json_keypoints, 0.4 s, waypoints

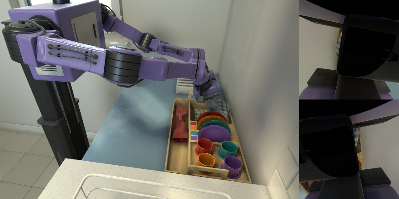R 656 -2 926, 45 13 -88, 89 0 45, 3. L 657 80 926, 45 -15 -88, -89 0 -46, 3. Base. Camera 512 -716 1405, -16 83 -54, 98 18 -2
{"right": {"points": [602.3, -17.6, 1031.8, 645.9, -1.7, 920.6, 666.4, -1.8, 931.0]}, "left": {"points": [602.4, 97.3, 1031.2, 646.7, 79.9, 920.4, 666.7, 79.8, 930.7]}, "base": [0.0, 0.0, 0.000]}

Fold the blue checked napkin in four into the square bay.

{"right": {"points": [587.6, -17.4, 1017.1, 631.7, -1.6, 906.0, 651.1, -1.7, 915.9]}, "left": {"points": [587.8, 98.1, 1016.3, 632.1, 80.7, 905.5, 651.9, 80.7, 915.7]}, "base": [0.1, 0.0, 0.000]}
